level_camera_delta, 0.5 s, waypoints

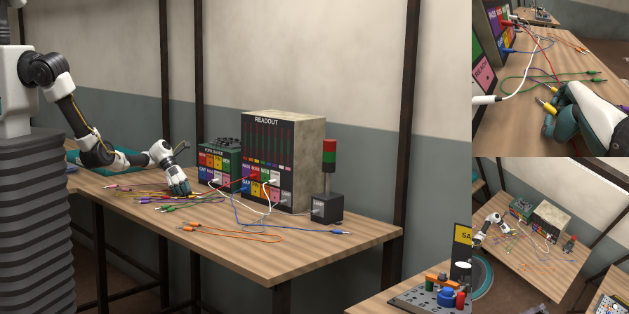R -175 589 2021, 44 89 11, 24 0 -97, 11, tips 17 28 106, 17 66 108, 6 43 74, -10 40 66, -22 39 59. Base. Camera 1435, 0 21 98, 100 0 0

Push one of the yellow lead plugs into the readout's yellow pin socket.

R500501500500500500494t500504501i500495500m500500500r500500500l500500499
